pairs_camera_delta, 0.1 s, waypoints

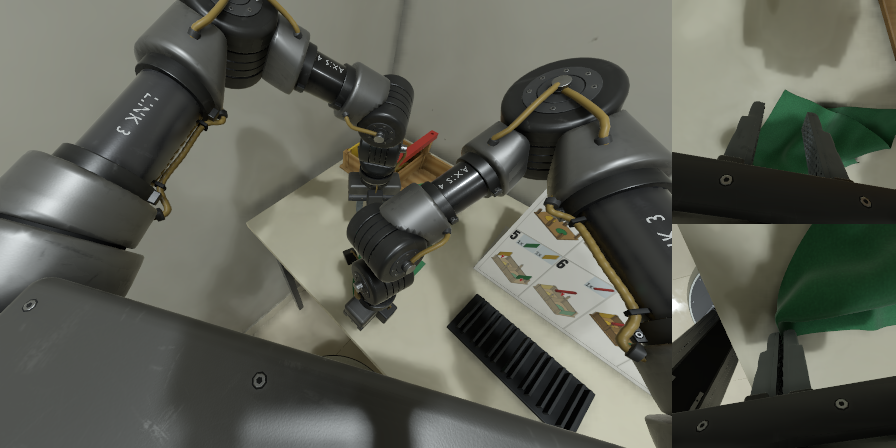R 70 198 552, 0 58 81, 73 -55 40, 2. L 83 -28 633, -1 58 82, 100 1 0, 37. Head 15 55. Camera 593, 0 -58 -82

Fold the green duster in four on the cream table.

R: position x=+0 y=+0 z=+0 rotation rx=+0.0 ry=+0.2 rz=+0.3 grip=-1 | L: position x=+13 y=+26 z=+14 rotation rx=-2.7 ry=+5.4 rz=+7.7 | head pan=-0.3 tilt=+0.0
